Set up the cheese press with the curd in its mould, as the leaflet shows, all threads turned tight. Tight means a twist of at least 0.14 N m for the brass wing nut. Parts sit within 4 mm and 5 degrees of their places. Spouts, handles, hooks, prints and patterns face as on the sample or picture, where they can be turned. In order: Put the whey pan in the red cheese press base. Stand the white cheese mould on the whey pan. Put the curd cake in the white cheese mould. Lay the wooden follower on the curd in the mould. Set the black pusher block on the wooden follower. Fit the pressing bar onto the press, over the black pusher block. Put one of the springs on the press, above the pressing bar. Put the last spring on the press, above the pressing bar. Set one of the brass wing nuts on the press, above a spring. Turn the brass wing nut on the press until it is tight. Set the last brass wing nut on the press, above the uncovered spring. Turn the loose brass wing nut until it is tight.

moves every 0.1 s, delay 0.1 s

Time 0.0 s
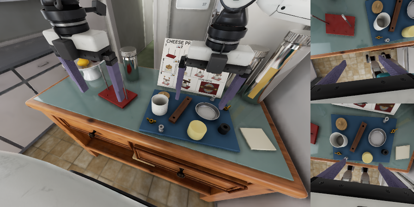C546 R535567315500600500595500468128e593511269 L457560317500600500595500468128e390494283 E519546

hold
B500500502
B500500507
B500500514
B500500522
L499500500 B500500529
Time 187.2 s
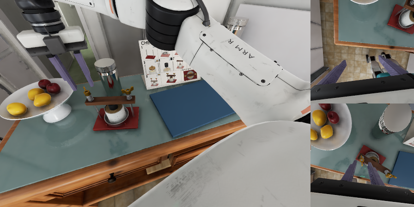C546 R436560330500600500590500543044e507508311 L406560253500600500585500552128e388494180 E469546

R540487476e545483519
R538493477e541489516
R530497481e530493510
R521499486
R511500492
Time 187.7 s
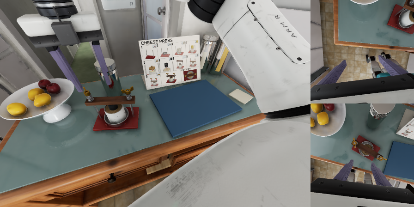C546 R454553318499600501590500543070e528500319 L406560253500600500585500552128e387494180 E469546

hold
hold
hold
hold
hold
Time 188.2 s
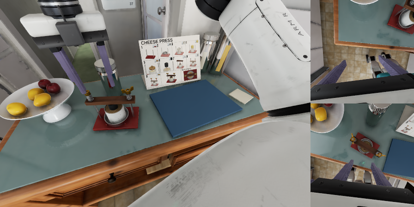C546 R457553316500600500590500543070e531499320 L406560253500600500585500552128e388494180 E469546

hold
hold
hold
hold
hold
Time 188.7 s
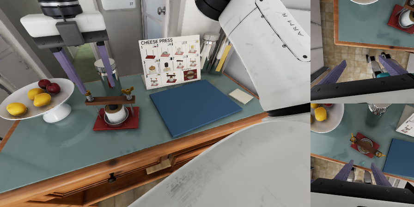C546 R457553316500600500590500543070e531499320 L406560253500600500585500552128e388494180 E469546

hold
hold
hold
hold
hold
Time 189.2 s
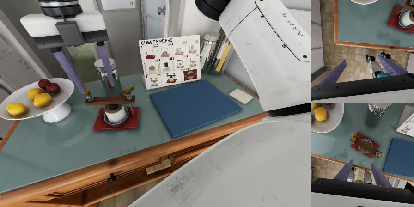C546 R457553316500600500590500543070e531499320 L406560253500600500585500552128e388494180 E469546

done
